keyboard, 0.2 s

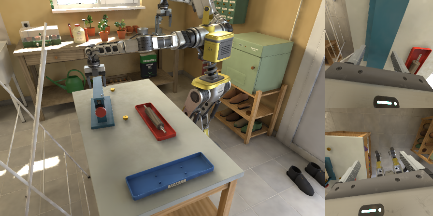R 13 308 1770, 0 100 0, 76 0 64, 110. L -381 537 1162, 0 100 0, 96 0 28, 72. Base. Camera 720, 0 51 86, 100 0 0

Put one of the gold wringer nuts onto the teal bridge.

L> d1 r14 s1
